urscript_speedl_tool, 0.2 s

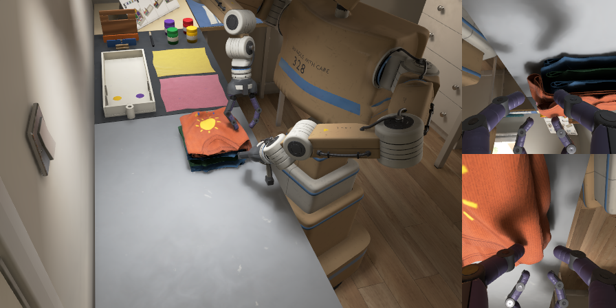R 65 713 988, 9 94 -33, 97 0 26, 34, tips 0 -25 146, 0 25 147. L 96 743 884, -20 65 74, -97 -1 -25, 34, tips 0 25 146, 0 -25 147. Base. Camera 1584, 2 65 76, 100 -4 0

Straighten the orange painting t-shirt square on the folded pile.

speedl(in_tool([0.009, -0.004, 0.036, -0.09, -0.01, -0.06]), a=5) # right
rq_move(186) # right
set_thumb([0.000, 0.000, 0.000]) # right
set_index([0.000, 0.000, 0.000]) # right
speedl(in_tool([0.000, 0.000, 0.000, 0.00, 0.00, 0.00]), a=5) # left
rq_move(187) # left
set_thumb([0.000, 0.000, 0.000]) # left
set_index([0.000, 0.000, 0.000]) # left
set_base([0.000, 0.000, 0.00])
